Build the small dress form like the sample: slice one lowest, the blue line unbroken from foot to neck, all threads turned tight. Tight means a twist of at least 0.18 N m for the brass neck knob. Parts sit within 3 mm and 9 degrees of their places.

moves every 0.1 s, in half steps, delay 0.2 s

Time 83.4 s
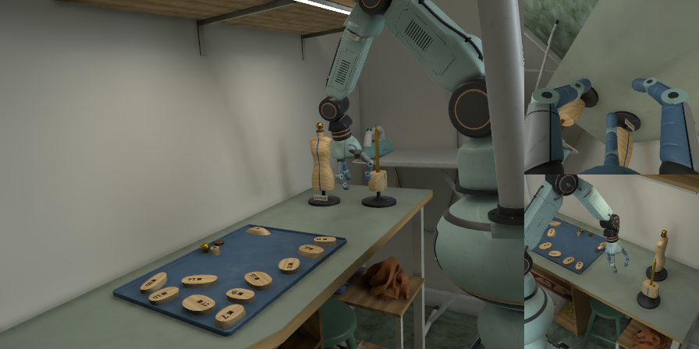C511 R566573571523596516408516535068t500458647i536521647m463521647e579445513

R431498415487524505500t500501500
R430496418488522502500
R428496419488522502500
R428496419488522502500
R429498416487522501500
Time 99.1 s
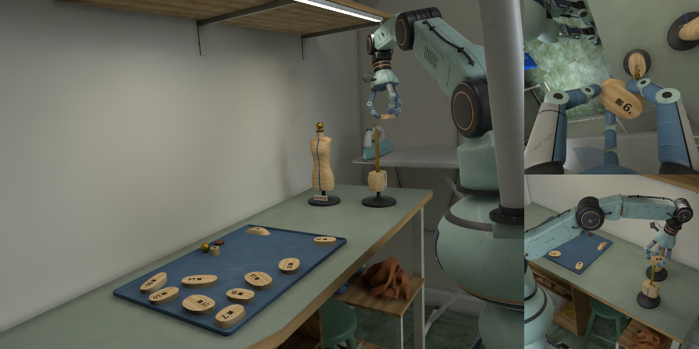C511 R607523611501596471494529596046t500474645i530514646m470515646e610465541

hold
hold
R498500501
hold
hold
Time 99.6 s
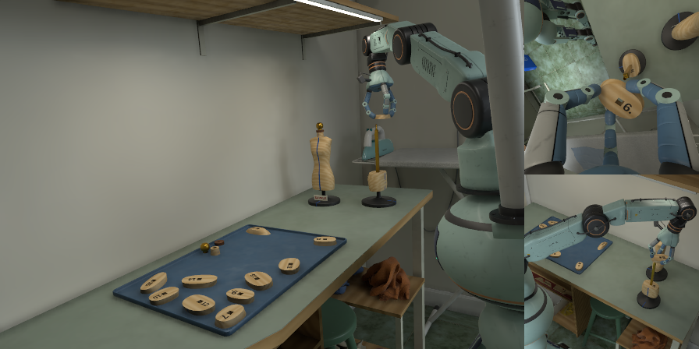C511 R605523614501596471495529596046t500474645i530514646m470515646e609474546

hold
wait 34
R496500498
R481504488503496501500t500495501i496501500m504501500
R468508479503492501500i495501500m505501500
R470508480503494501500i494501500m506501500
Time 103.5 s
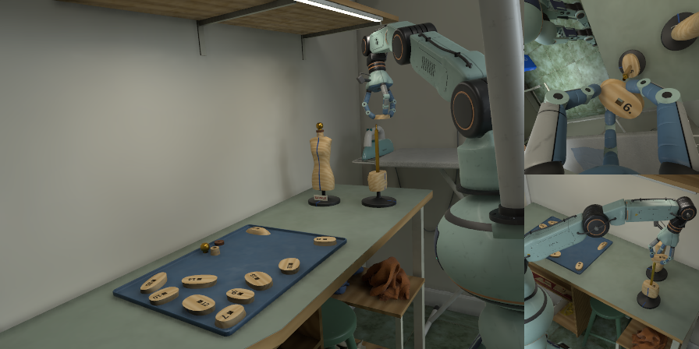C511 R604524614501596471495529596046t500474645i530514646m470515646e609474546

R482510489i493501500m507500500
R494514497i492500499m508499499
R500518500
R500522500i491499498m509499498
R500526500t500493500i497502498m503502499
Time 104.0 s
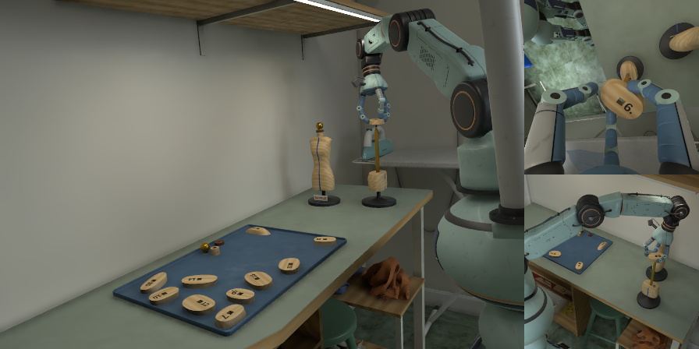C511 R599527611502596473492527596051t500469646i530517648m470517648e605466541

R500524500t500488500i502505498m498505499
R500518500502500499500i503505498m497506498
R501510497514500501500i504504498m496505498
R501508490529500502500i504503499m496504499
R501506486536500502500i504500500m496500500
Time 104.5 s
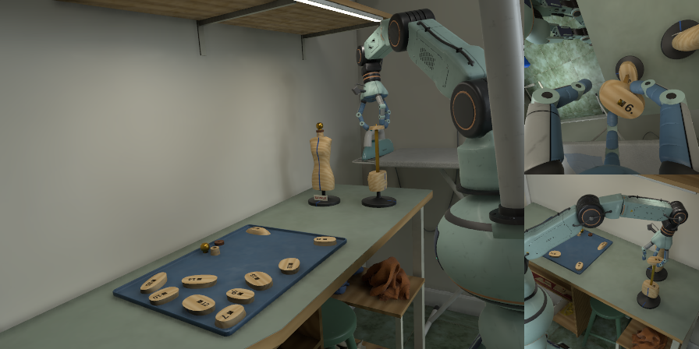C511 R599533611502597475492525596063t500458646i533521646m468521646e605466541

R499508487536500502500i502499501
R500510491534500503500
R500512491536500502500m499499501
R501516490536500502500
R501516490536500502500t500505500i496497500m504497500
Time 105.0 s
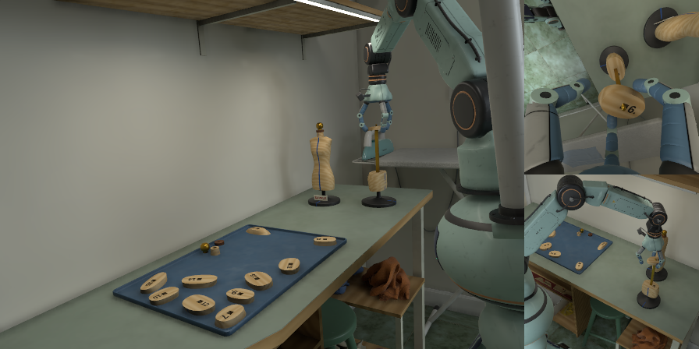C511 R599536609499600507492493599069t500457646i536522646m464522646e605446524

R500518491535500501500
R500518491532500503500
R500514496520500502500t500504500i496498500m504498500
R500508500507502500500t500501500i499499500m501499500
R495502503502516499500t500503500i497498500m503498500
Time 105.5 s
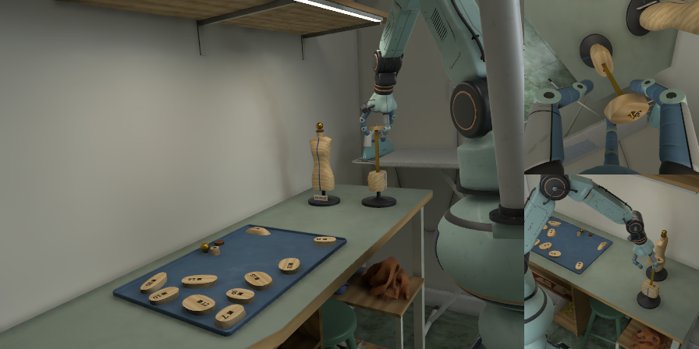C511 R599540607497593537492463593060t500462646i533519646m467519646e605436511

R491500500500530500500t500501500i499499500m501499500
R489500501500536500500t500503500i497498500m503498500
R489500501499538498500t500501500i498499500m502499500
R491500500499538498500t500502500i497498500m503498500
R490500503500538500500t500500501i501500500m500500501
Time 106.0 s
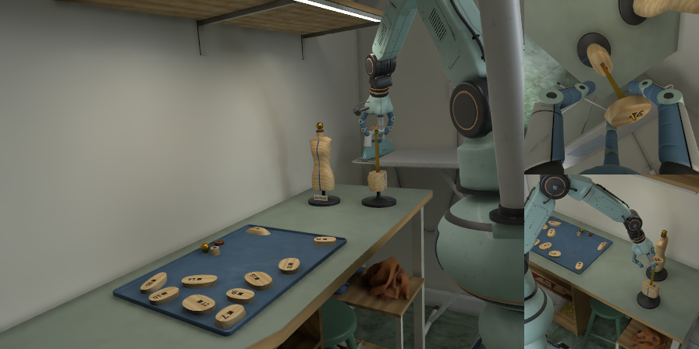C511 R597541607505592538513461591053t500465646i530517646m470517646e602436511

R491500505500538500500m499501500
R490500503500538500500t500499500m499501500
R491500505502538499500
R491502505502534499500
R495512503500522500500
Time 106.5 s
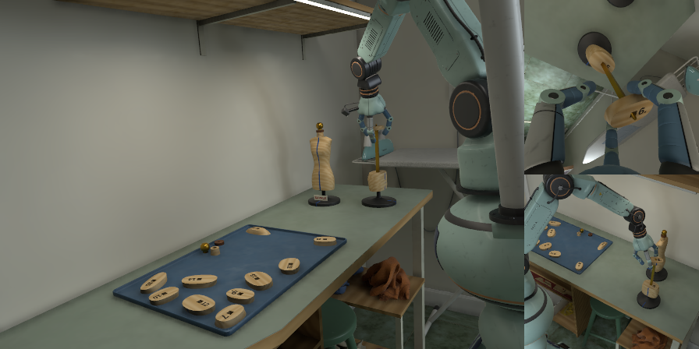C511 R595541608518592534544462581053t500465647i530517646m470517646e598439513

R498526501
R500554500
R500578500
R500590500
R500592500
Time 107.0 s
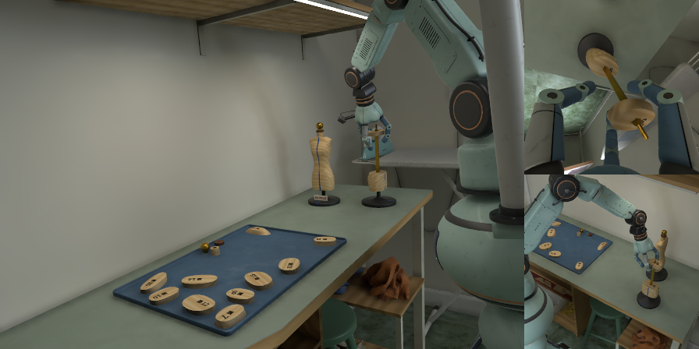C511 R594550608523592531555462574053t500465647i530517646m470517646e596443518

R500590500
R502586499t500494500i505504500m494503500
R502560499t500491500i507505500m492505500
R499530498
R499514498t500496500
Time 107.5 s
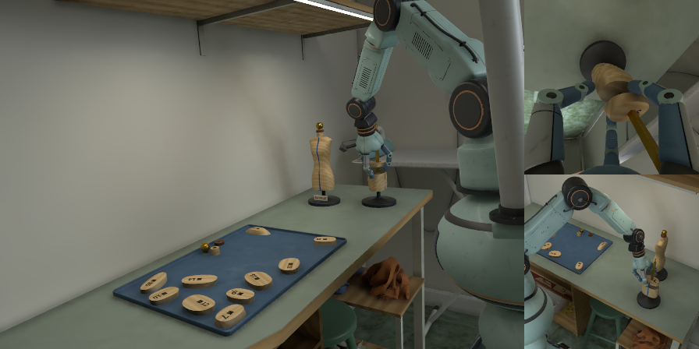C511 R594574608523592531555462575058t500462647i532518646m468518647e593453529

R500506500
hold
hold
hold
R496492493
R488484484
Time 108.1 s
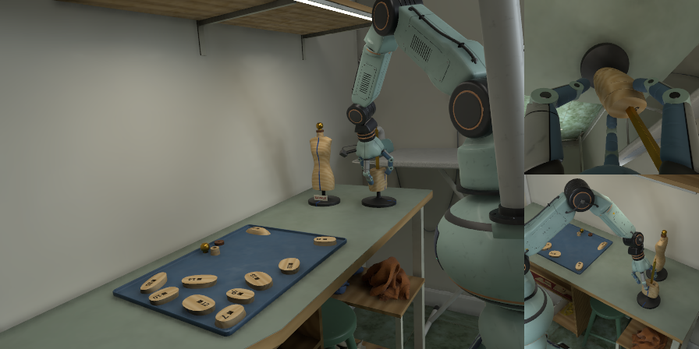C511 R594577608523592531555462574070t500457647i537522646m463522646e592456531

R478472469
R467462454499496498500t500505500i496498500m504497500
R453464434494480494500t500503500m504498500
R446476418486462487500t500504500
R445490412482454485500t500503499i496498499m504498499
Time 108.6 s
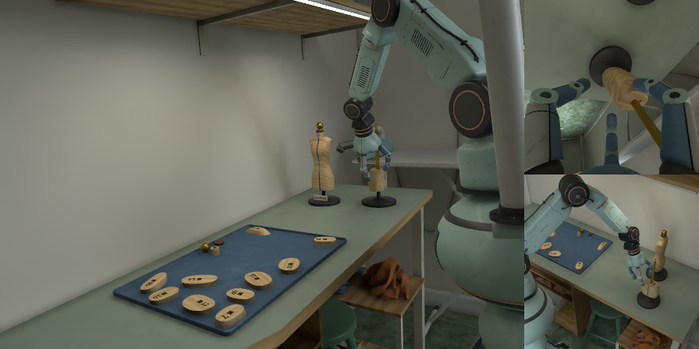C511 R590571602523592531554461575069t500457647i537521646m463522646e591450524

R446500413479450484500t500501500i500499500m500499500
R449506419479446484500m500499500
R451508422479446484500i501500501m499500501
R454510423480448486500
R455510425479448487500
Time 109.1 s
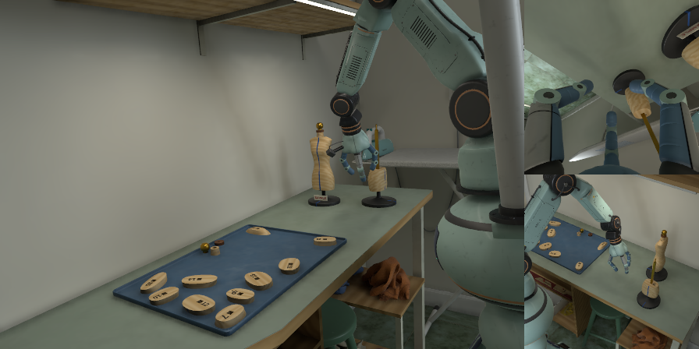C511 R575568579523593528511469595061t500461646i533519646m467519646e585442512

R455510429479448487500
R457510433480448489500
R459510432480446489500
R460508433480446489500
R459508436481448490500
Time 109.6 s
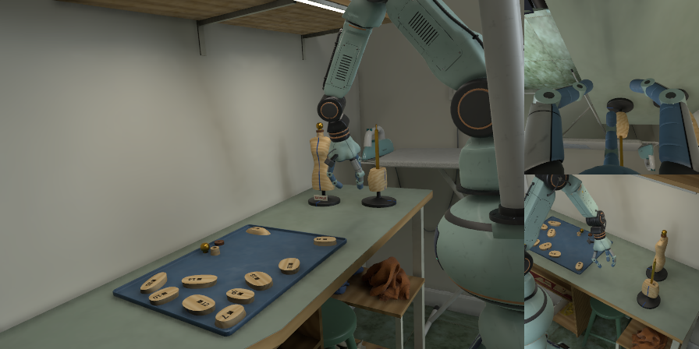C511 R562571558523595522459489591062t500461647i534519647m466519647e578441504

R459510436481448490500
R461508435481446490500
R461508435481446490500
R460506438479446491500
R460506438479446491500
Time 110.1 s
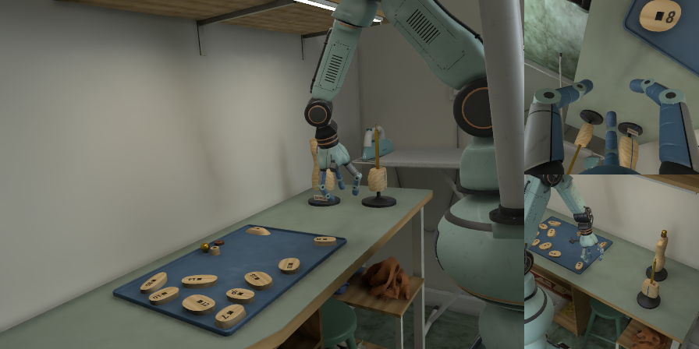C511 R551573539523596517419509558062t500461647i534519647m466519647e572440498

R461504439480448493500
R461504439481448495500
R461504439481446495500
R464504440480446493500
R463502438478446494500
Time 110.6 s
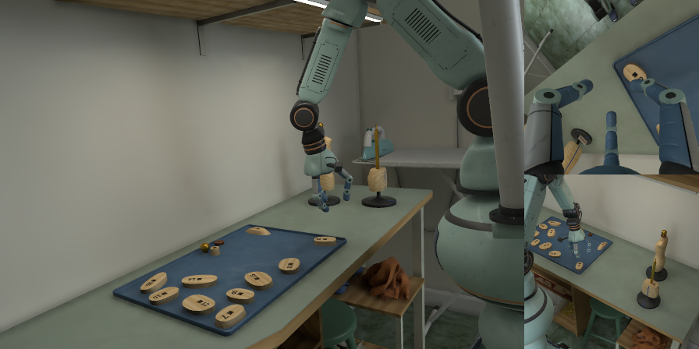C511 R540575522524596512403523508062t500461647i534519647m466519647e567441492

R461502439479446496500
R461500439480444498500
R463500438480444498500
R462498437480446498500
R460498438480446498500
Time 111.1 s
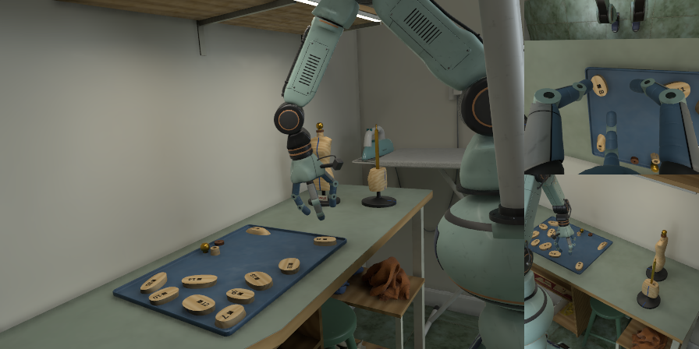C511 R530575505524597507414524454062t500461647i534519647m466519647e561443485

R460500438480446498500
R460498438478446499500
R460496438479446500500
R462498437479446500500
R461498435479446500500
